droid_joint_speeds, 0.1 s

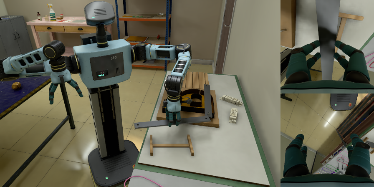R joints 129 73 -95 125 -61 109 146, 340 -274 314, 0 0 -100, 0 100 0, 112, tips 19 -66 131, 19 66 131, -19 66 131, -19 -66 131. L joints 100 42 -104 91 -83 83 28, 523 194 133, 0 0 -100, 95 -32 0, 33, tips 19 25 130, 19 -24 131, -19 -24 130, -19 25 131. Torso joints 692. Base. Camera 1236 -289 794, -79 34 -50, 42 91 -3

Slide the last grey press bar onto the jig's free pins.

[-0.03, -0.02, -0.02, -0.05, -0.04, -0.01, -0.04, 0.00, 0.000, 0.000, 0.000, 0.000, 0.000, 0.000, 0.000, 0.000, 0.000, 0.000, 0.000, 0.000, -0.02, -0.06, 0.00, -0.09, 0.01, 0.00, -0.03, 0.84, 0.000, 0.000, 0.000, 0.000, 0.000, 0.000, 0.000, 0.000, 0.000, 0.000, 0.000, 0.000, 0.000, -0.166, 0.193, -0.18]
